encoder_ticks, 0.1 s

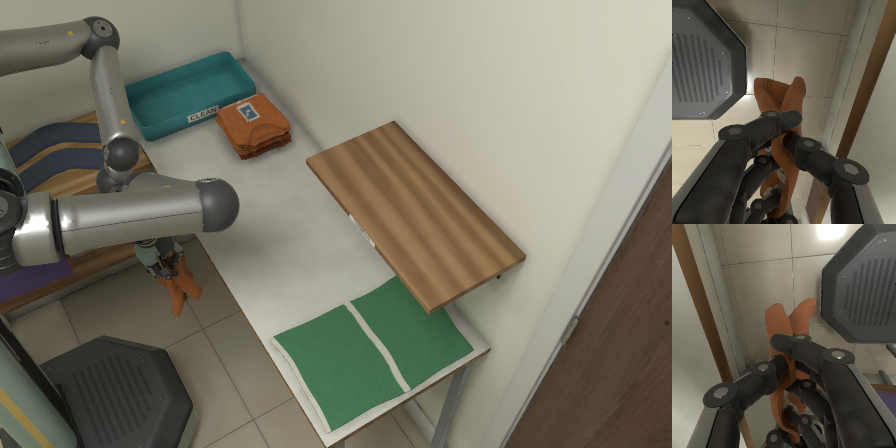R joints 80 14 -125 118 -58 -36 9, 343 -49 794, 18 6 -98, -98 0 -18, 1, tips 0 -4 143, 23 -3 144, 0 14 148, -23 2 146. L joints 76 17 -122 117 -61 -38 7, 343 54 790, 18 -6 -98, 98 2 18, 4, tips 0 7 143, 23 6 143, 0 -14 147, -23 -1 146. Torso joints 796. Base. Camera 197 -1052 2130, 33 53 -78, 85 -52 1
2959,2205,626,3389,1387,1635,2148,1,0,-4,143,23,-3,144,0,14,148,-23,2,146,2917,2241,665,3382,1359,1613,2127,4,0,7,143,23,6,143,0,-14,147,-23,-1,146,796,0,0,2048

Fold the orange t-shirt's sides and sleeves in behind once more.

2963,2206,630,3393,1383,1639,2153,0,0,5,138,23,-3,144,0,3,144,-23,-1,144,2921,2242,668,3387,1354,1616,2131,0,0,-2,139,23,7,143,0,-4,144,-23,3,144,796,0,0,2048
